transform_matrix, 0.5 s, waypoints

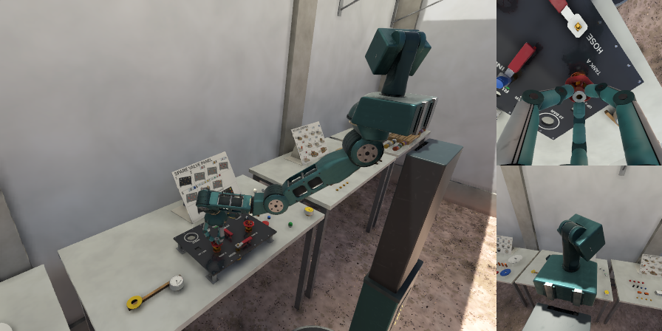R 495 280 128, -1 1 -100, -33 94 1, 20, tips 0 -18 152, 16 9 152, -16 9 152. Base. Camera -239 830 899, 65 -64 -42, -69 -72 4
matrix: -0.943 -0.331 -0.009 0.495 -0.332 0.943 0.005 0.280 0.006 0.008 -1.000 0.128; gripper: 0.020; thumb: 0.000 -0.018 0.152; index: 0.016 0.009 0.152; middle: -0.016 0.009 0.152
base: 0.000 0.000 0.000

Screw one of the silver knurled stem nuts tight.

matrix: -0.169 -0.986 -0.008 0.494 -0.986 0.169 -0.003 0.279 0.004 0.008 -1.000 0.127; gripper: 0.025; thumb: 0.000 -0.021 0.152; index: 0.018 0.010 0.152; middle: -0.018 0.011 0.152
base: 0.000 0.000 -0.001
